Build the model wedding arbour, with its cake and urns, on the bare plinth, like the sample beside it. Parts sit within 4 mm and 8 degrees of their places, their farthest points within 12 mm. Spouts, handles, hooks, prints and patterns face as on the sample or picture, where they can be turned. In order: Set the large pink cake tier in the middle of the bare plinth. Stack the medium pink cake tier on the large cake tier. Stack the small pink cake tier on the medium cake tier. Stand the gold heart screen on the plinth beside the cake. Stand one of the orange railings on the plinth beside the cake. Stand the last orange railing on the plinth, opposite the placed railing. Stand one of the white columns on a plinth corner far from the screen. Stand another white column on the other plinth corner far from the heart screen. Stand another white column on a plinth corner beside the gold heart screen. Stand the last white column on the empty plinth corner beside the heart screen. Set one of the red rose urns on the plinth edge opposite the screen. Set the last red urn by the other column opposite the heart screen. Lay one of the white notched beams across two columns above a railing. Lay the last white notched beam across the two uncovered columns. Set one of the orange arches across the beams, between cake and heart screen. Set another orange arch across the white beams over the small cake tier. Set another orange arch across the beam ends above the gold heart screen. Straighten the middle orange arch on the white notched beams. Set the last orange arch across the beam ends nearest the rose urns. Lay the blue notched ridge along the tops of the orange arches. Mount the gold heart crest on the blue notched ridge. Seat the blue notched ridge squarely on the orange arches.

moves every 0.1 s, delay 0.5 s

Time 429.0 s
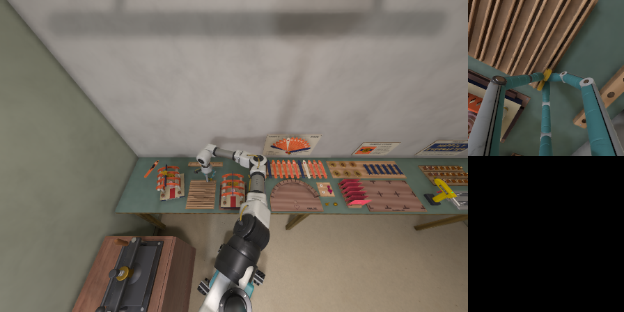C553 R452779397500600500500500600004t500489700i505504700m493505699e534687368 E441553

hold
R500492499
R500484499
R501474498
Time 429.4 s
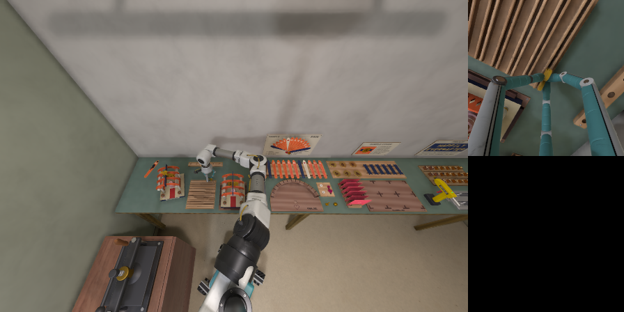C553 R452779397500600500500500600001t500491699i504504699m496504699e534687368 E441553

R502467497i482486490m517487491
R505461496500499500500
R509457494
R515455491
R520455488499500500500
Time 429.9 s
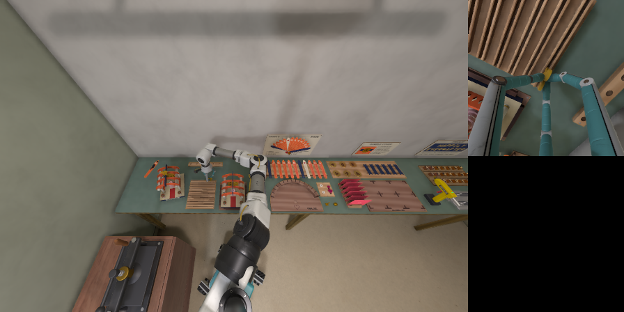C553 R452777397500600500500500600001t500491699i504504699m496504699e534686368 E441553

R527456484
R534458481i483486491m517487491
R541460478499499499500
R547461475
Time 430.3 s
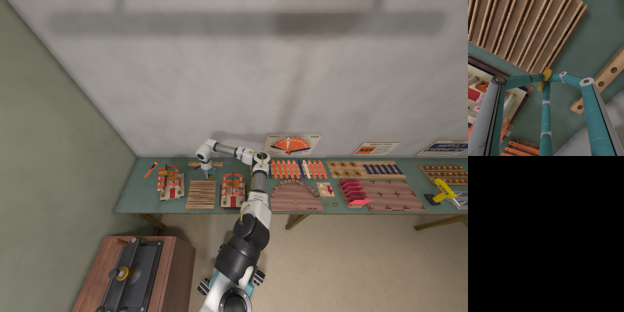C553 R454762395500600500499500600001t500491699i505503699m496503699e539680368 E441553

R550463473
R552465471498500500500
R552467471
R551469472i484485491m517486491
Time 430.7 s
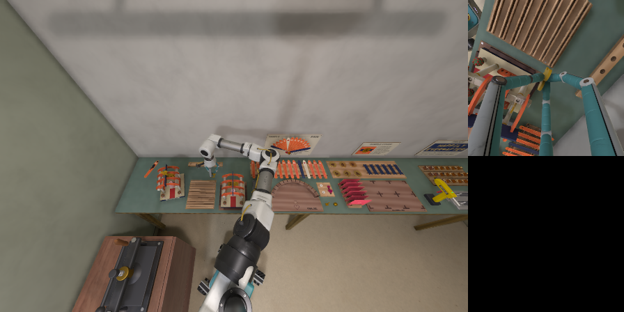C553 R463750391500600500499500600001t500491699i505503699m496503699e547672367 E441553

R547475474499499500500
R541483477
R529495483e521479476
R517504490
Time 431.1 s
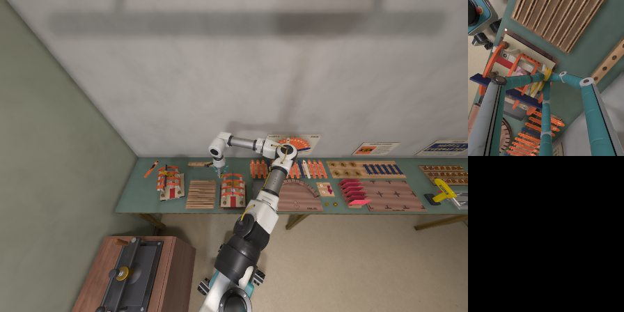C553 R479738383500600499499501600001t500491699i505503699m496503699e563656361 E441553

R507507495
R503504498499500499500
hold
hold
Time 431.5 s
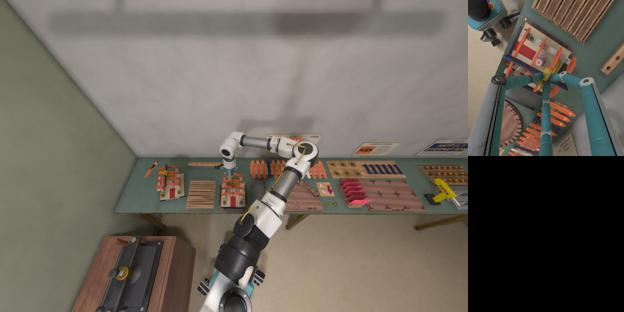C553 R495730375500600499498501600001t500490699i505503699m496503699e576638349 E441553

hold
Rt501517494i484485491m516486491
hold
hold
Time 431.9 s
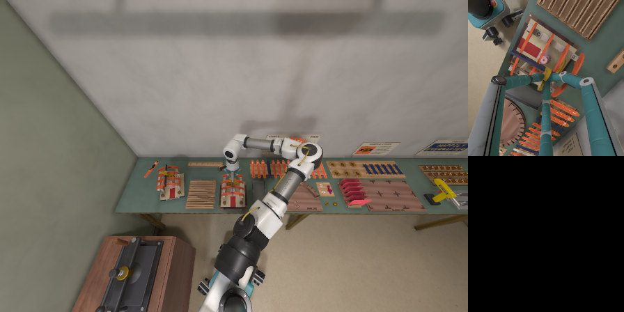C553 R498733373500600498498502600001t500490699i505503699m496503699e579636346 E441553

hold
hold
hold
R500500499500501500500
R500501500500502500500t501517493m515486491
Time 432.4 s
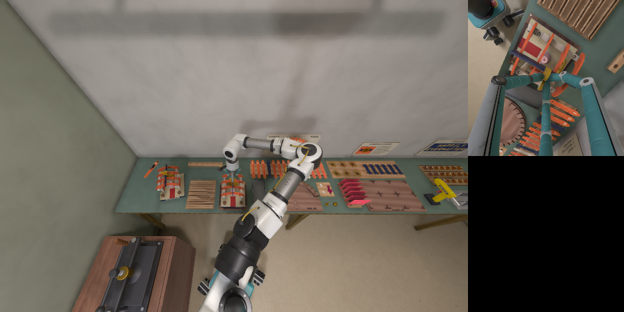C553 R498733373501600497498503600001t500490699i505502699m496503699e578636346 E441553

R500503500500503500500
R500503500
R500503499
R500504499
R500505498
R500505498t501517494m514486492
R500505498
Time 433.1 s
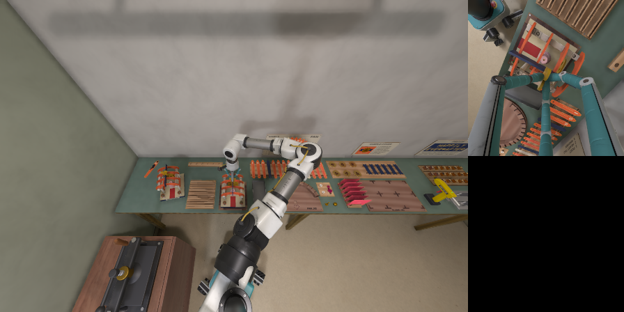C553 R498733374501600497500503600001t500490699i505502699m496502698e578637346 E441553

R500506499
R500506499
R500506499
R500506498t501518493i485485491m513487492
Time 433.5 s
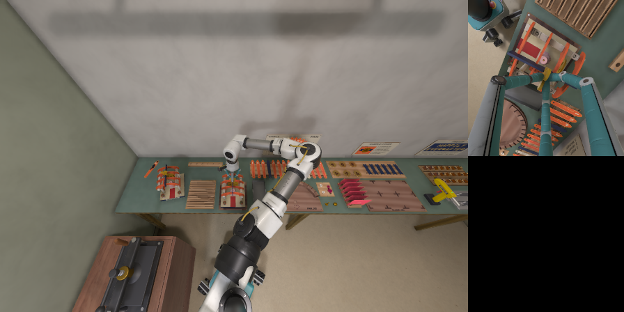C553 R498735374500600497501503600001t500490699i505502699m496502698e578637347 E441553

R500506498t501518493
R500505498t501518493
Rt501517494i486485492
R500499499500500500500t501517494
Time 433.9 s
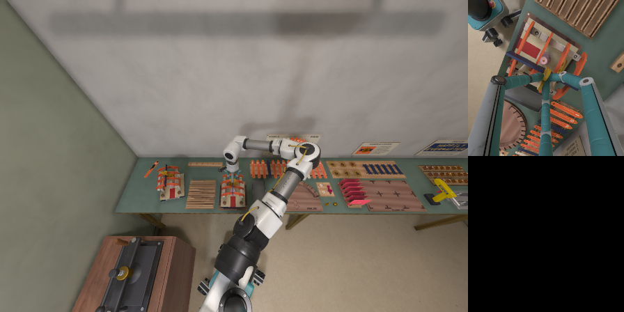C553 R498737374501600497501503600001t500490699i505502699m496502698e578637347 E441553

Rt501517494
Rt501518494
Rt501518494m512487493
Rt501518493
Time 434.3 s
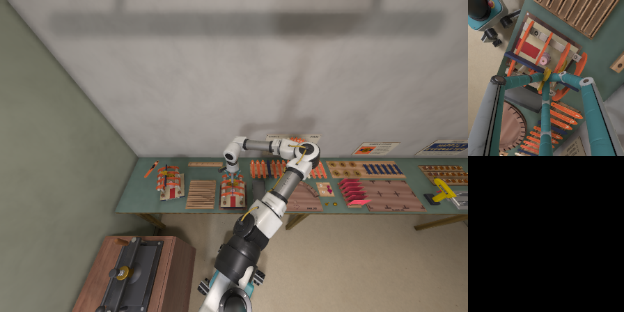C553 R498738374500600497501503600000t500490699i504502698m496502698e577638348 E441553

Rt501518493
R500500498t501524490i482483490m516485491
R501502498t501527488i478480487m520482488
R501503498t501525489i477480486m521481487
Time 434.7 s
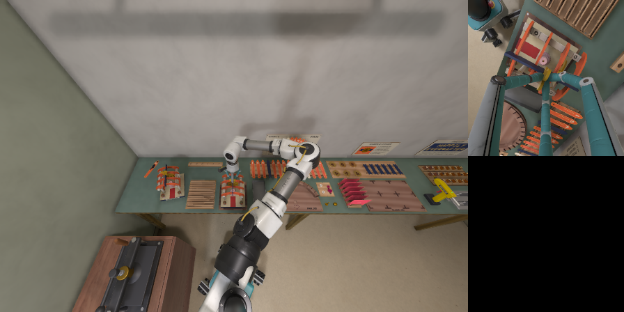C553 R498738374500600497501503600001t500490699i505502699m496502698e577637348 E441553

R501505498t501525490i477479486
R502506498t501524490
R502508497t501524490i478479487
R502509497t501525490m520481488
Rt501525490
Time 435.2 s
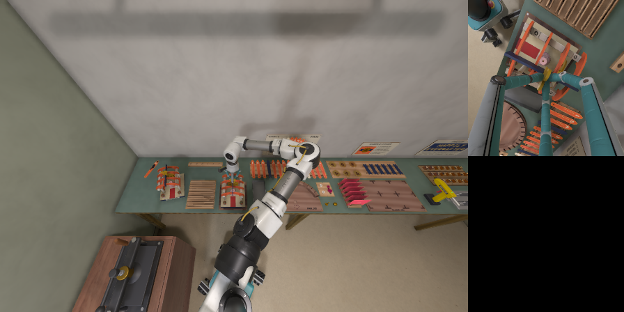C553 R498738374500600497501503600000t500490699i504502699m496502698e578637348 E441553

Ri472485485m527484486
hold
hold
hold
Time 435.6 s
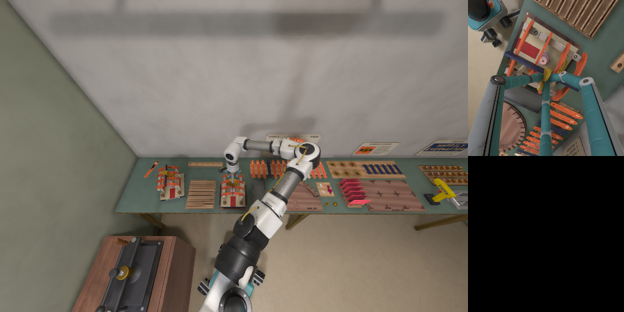C553 R498739375500600498501502600000t500490698i504502698m496502697e578637348 E441553

R501506498
R500503498t500518493i479487489m520487490
R500502498t500506498i493495497m507495497
R500501498t500499500i501500500m499500500
Rt500499500i501500500m499500500
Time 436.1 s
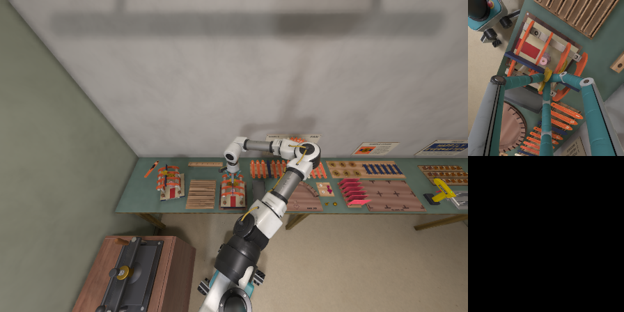C553 R498739375500600498501502600000t500491698i504503698m497503698e578637348 E441553

Rt500498500i501500500m499500500
Rt500498500i501501500m498500500
Rt500495500i505503500m494503500
Rt500494501i508504500m492504501
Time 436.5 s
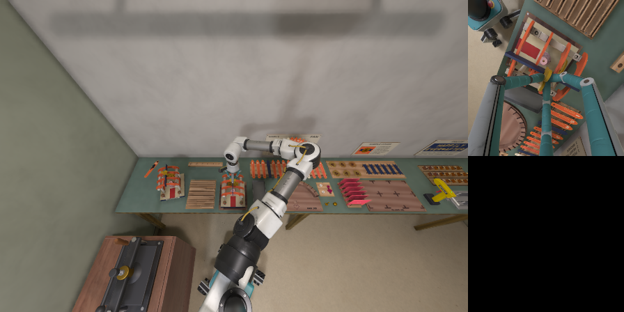C553 R498739375500600498501502600001t500491698i504504698m496504698e578637348 E441553

Rt500496501m493503501
Rt500500501i504501501
hold
R500494499
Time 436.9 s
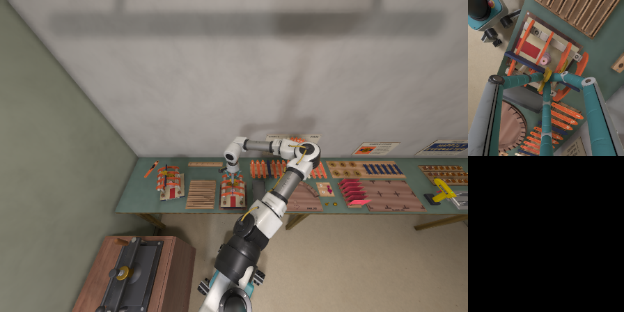C553 R498739374500600497501503600005t500488698i506505699m494505698e578637347 E441553

R500487499
R500479498500504500500
R500472497500510500500
R500473494501519500500
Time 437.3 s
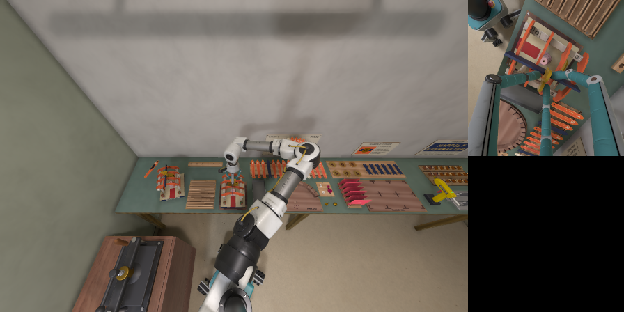C553 R498739374500600497501503600020t500483699i514509699m486508699e578637347 E441553

R500479489501529499500
R500488484501536499500
R499495480500540499500
R499501479500541500500
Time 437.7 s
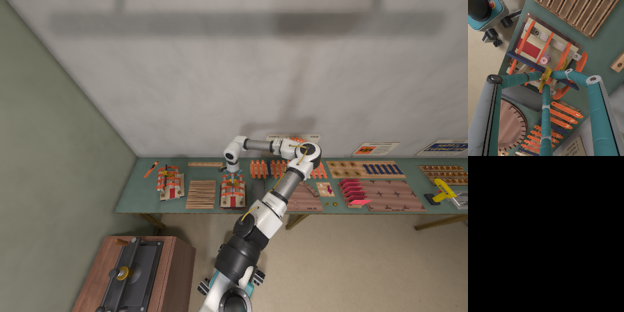C553 R498735373500600497503503600020t500484699i514508700m486508699e578635346 E441553

R500505479501542500500e502494495
R500508481501542500500
R500511482501542500500
R500513485500541500500
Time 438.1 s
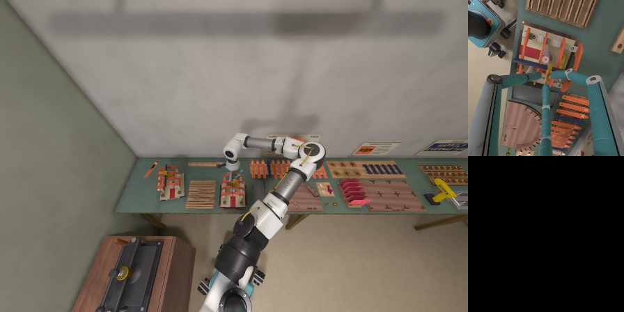C553 R498729371500600498530501595020t500484699i514508700m486508699e579633344 E441553

R500514488500539500500
R499513491500533500500
R500511494500527500500
R499509496500521500500
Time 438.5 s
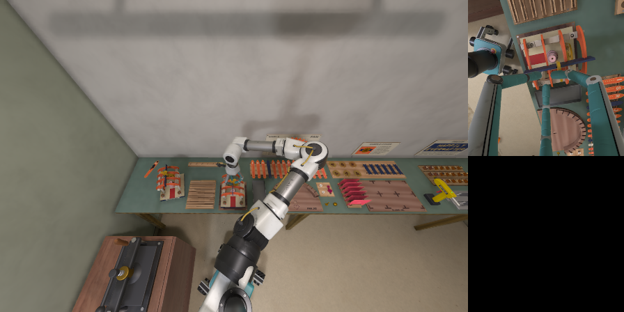C553 R498730365500600499571501571020t500484699i514508700m486508699e580630342 E441553

R500507497500517500500
R500506497501514500500
R500505498501512500500
R499504498500510500500
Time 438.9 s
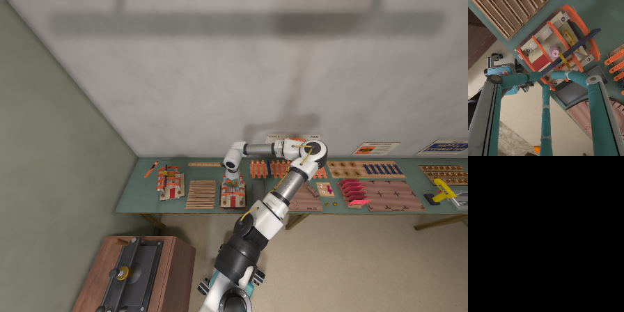C553 R498735361500600499595500532020t500484699i514508700m486508699e579629343 E441553

hold
hold
R500499499
hold
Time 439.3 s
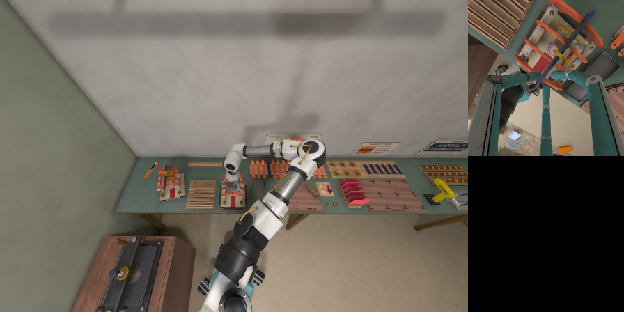C553 R498738360500600500599500510020t500484699i514508700m486508699e578629343 E441553

hold
hold
hold
hold
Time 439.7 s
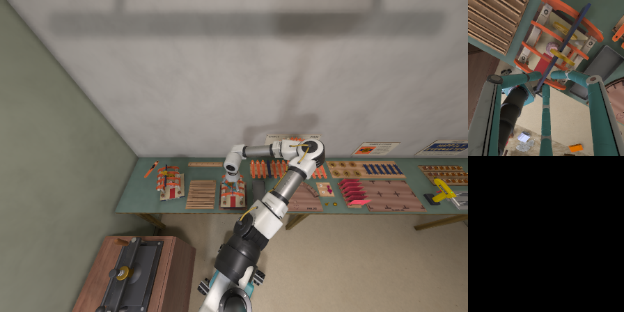C553 R498740360499600500600501502020t500484699i514508700m486508699e578629344 E441553

hold
R500504498
R501510498501499499500
R501515498
R500515498
R500510498
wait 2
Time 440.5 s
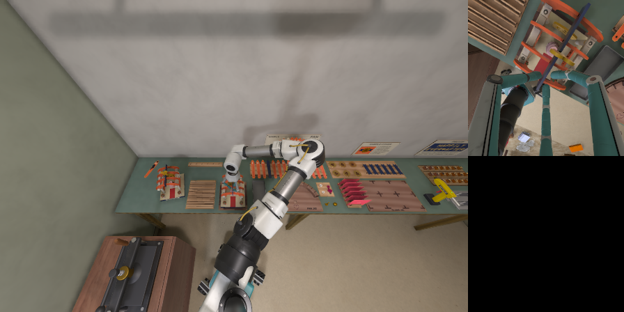C553 R498740360500600500600500502020t500484699i514508700m486508699e577629344 E441553

Rt500503500i497498500m501499501
Rt500505500i495497500m503498501
Rt500505500i495497500
Rt500505500i495497500m505497500
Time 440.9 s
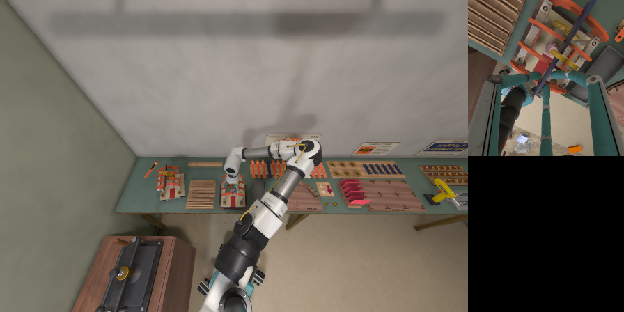C553 R499745360500600500600500503020t500484699i514508700m486508699e576631346 E441553

Rt500505500i495497500m505497500
Rt500500499i495497500m505497500
Rt500499499i494496499m505497499
Rt500506498i494496497m506496497
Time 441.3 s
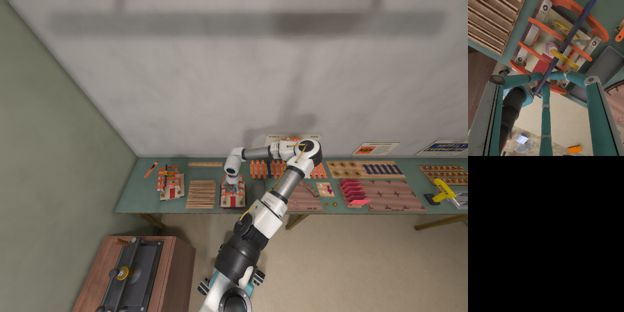C553 R499745360500600500600500503013t500488699i511506700m488507700e576631346 E441553

Rt500516495i486491493m513492493
Rt500523492i478487488m521487489
Rt500523491i476484487m522485488
Ri477483487
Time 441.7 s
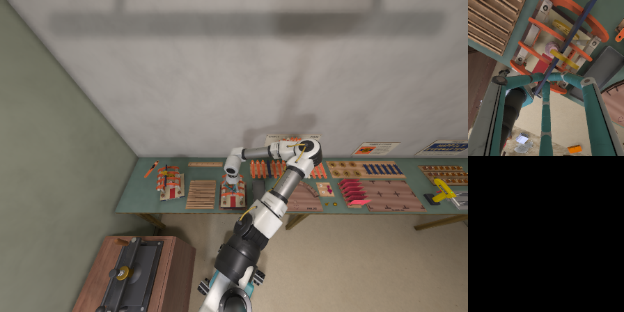C553 R499745360500600500600500503006t500489700i507505701m492505700e576631346 E441553

Rt500521491i478483487m521484488
hold
hold
R500500500t500525489i474480484m525481485
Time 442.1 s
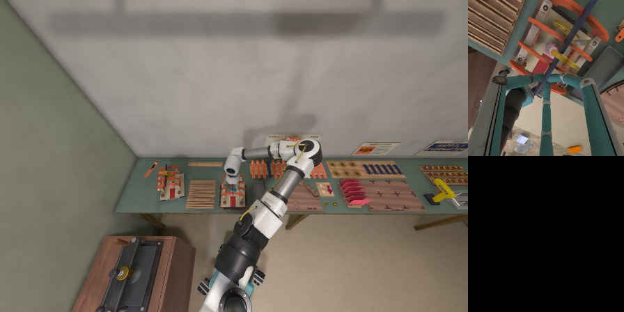C553 R499745360500600500600500503001t500492699i504504699m496504699e576631346 E441553

R500500501t500526489i473479483m526480484
R500500502
R500500503i473478483m526480484
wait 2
R500502502
R501504502
R501505502i474477484m526479485
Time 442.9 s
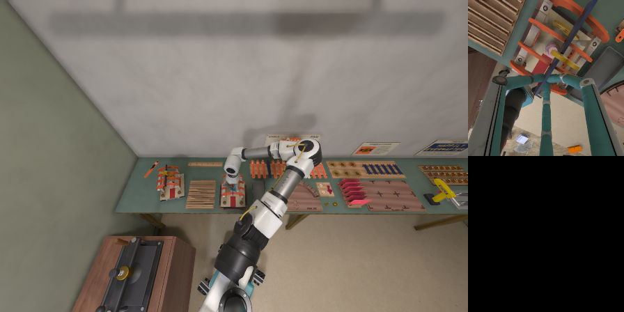C553 R499745360500600500600500503000t500492699i504504699m496504698e576631347 E441553

R501506501
R501507501
R501505501
R501505501i476477484
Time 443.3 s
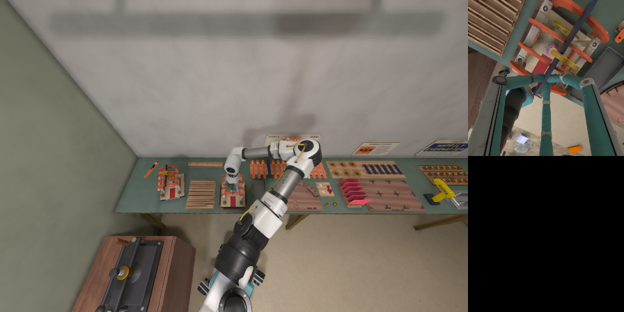C553 R499746361500600500600500503000t500492699i503504699m496504698e576631347 E441553

hold
hold
R500505500
R500505498
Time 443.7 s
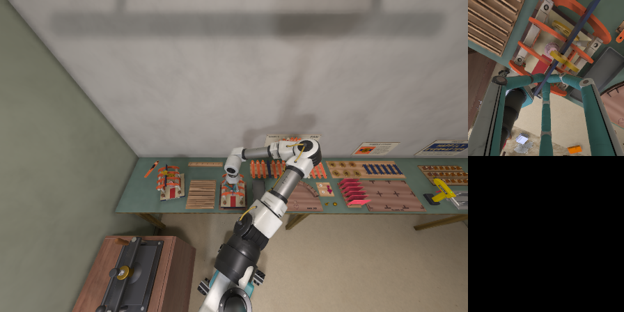C553 R499747362500600500600500503000t500492699i503503699m495503698e576632348 E441553

R500504497m525479485
R500504496
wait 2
Rt500527488i476476484m524479485
hold
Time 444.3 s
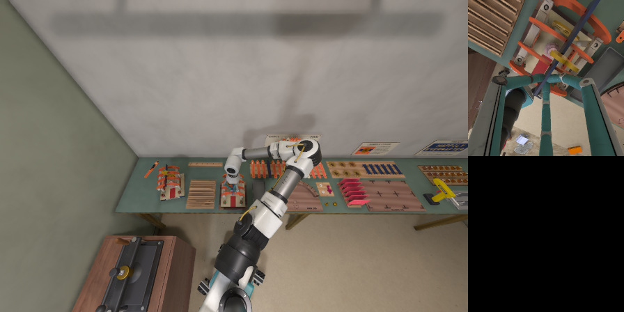C553 R499747362500600501600500503000t500492699i503503698m496503698e576632348 E441553

hold
R500503498i477476484m523479486
R500502499t500521492i481484489m518484490
R500500499t500507498i494494497m506495497
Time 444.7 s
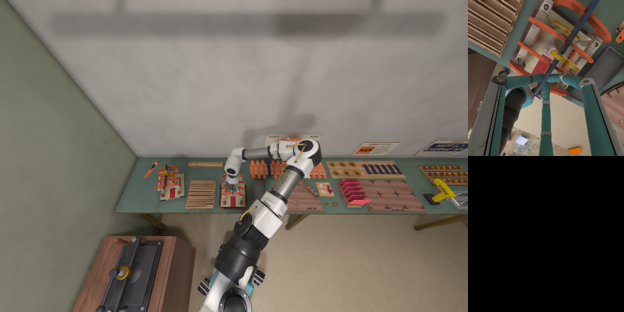C553 R499747361500600501600500502000t500491699i504503699m496503698e576631347 E441553

Rt500499500i501500500m500501500
R500500499t500499500i501500500m499500500
Rt500499500i501500500m499500500
Rt500498500i502501500m498501500
Rt500497500i504502500m497502500
Rt500497500m497502500
Ri504502500m497501500
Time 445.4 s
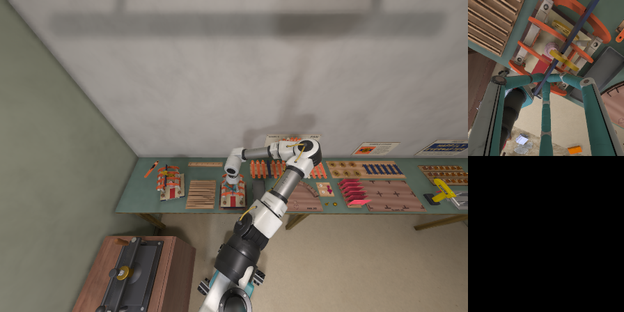C553 R499747361500600501600500503003t500489699i505504699m495504698e576631347 E441553

Rt500501500i504502500m497501500
Rt500501500m497501501
Rt500498500i503501500m496502501
Rm496502501
Rm495502501
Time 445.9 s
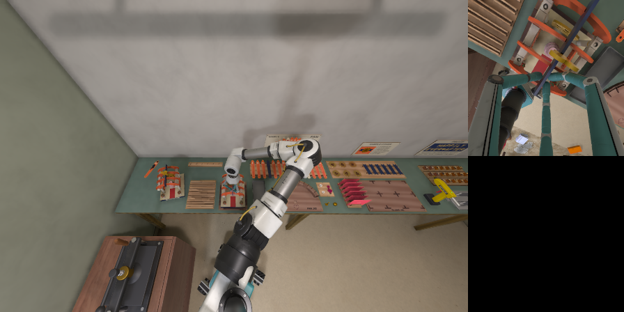C553 R499747360500600500600500503011t500485699i509506699m491506698e576631347 E441553

Rm495502501
Rm495502501
Rm495503501
Rm494503501
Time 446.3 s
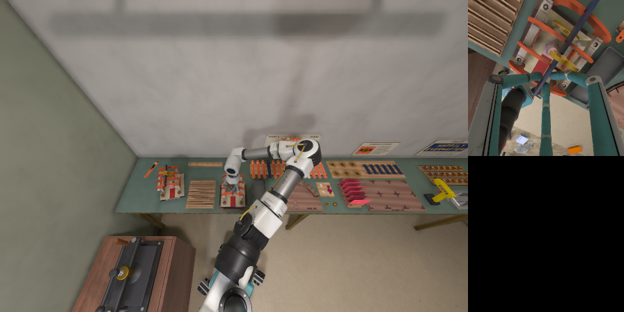C553 R499747360500600500600500503016t500484699i513508699m489507699e576631347 E441553

Ri501500501m494503502
hold
R500498498
R500491498
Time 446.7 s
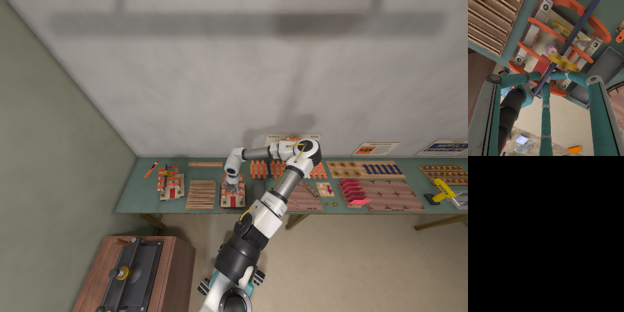C553 R499747361500600500600500503019t500483699i514508699m487507699e576631347 E441553

R500482498m495502502
R499470500e509492488
R499462502m502499499e510491486
R499460509500501500500m504498499
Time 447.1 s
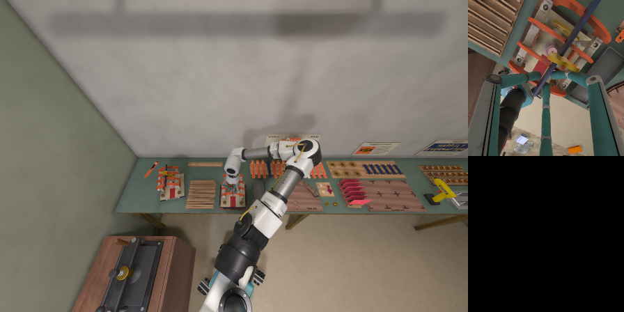C553 R499747360500600500600500503020t500483699i514508700m486508699e576631347 E441553

R500464518
R500472533
R499482545
R499495550500501500500
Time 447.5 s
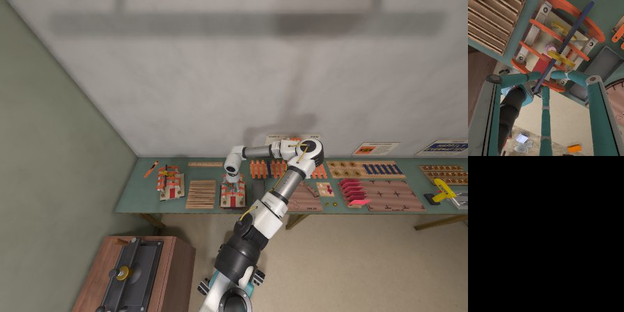C553 R499740361500600501600500503024t500483699i515508700m482510701e577629345 E441553

R499508548
R500520537
R500527525
R500527513
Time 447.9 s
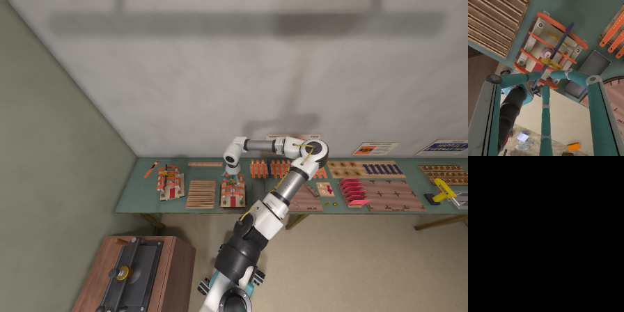C553 R499729369500600500600500502021t500483699i515508700m485508700e579627342 E441553

R500523505
R500514501
hold
R500501499500501501500
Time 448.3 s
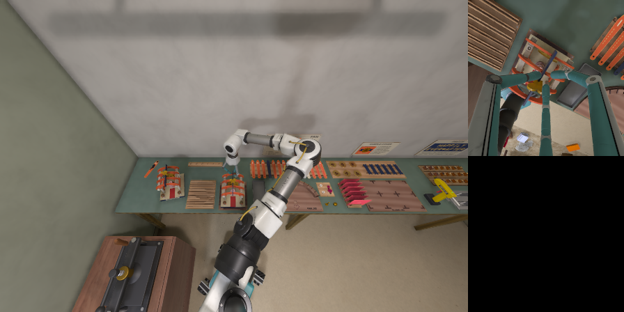C553 R498732383500600500600500501021t500483699i515508700m485508700e576632347 E441553

R500499498
hold
hold
hold
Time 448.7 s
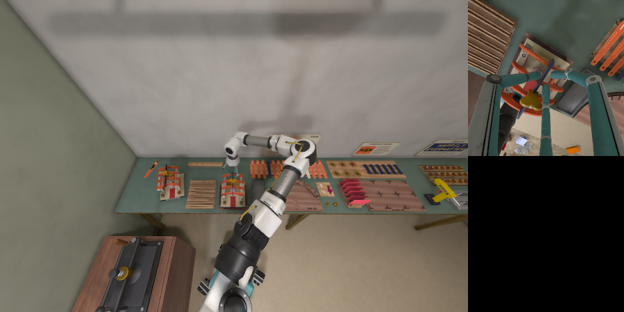C553 R498740386500600500600500501021t500483699i515508700m485508700e574635350 E441553

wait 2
R500503498
R501508497
R501513497
R500513498501500499500
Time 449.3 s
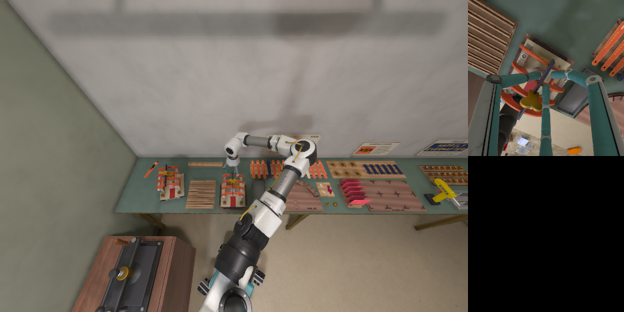C553 R498740386500600500600500500021t500483699i515508700m485508700e574635349 E441553

R500509498
hold
R500500498500500500500
Rt500502501i497498500m503498500
Rt500504501i495497500m505497500
